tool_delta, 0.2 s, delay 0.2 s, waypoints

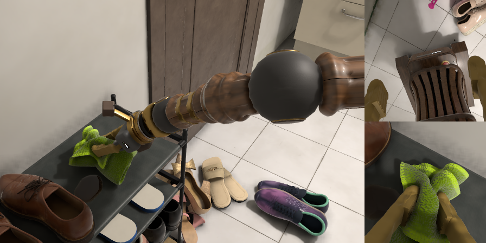R -158 605 614, -73 64 22, 29 0 96, 16. L 123 543 93, 1 100 0, -20 0 98, 100. Camera 1203, 2 65 76, 100 -4 0

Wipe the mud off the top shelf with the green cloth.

R500454497506500495492 L500499500500500500500
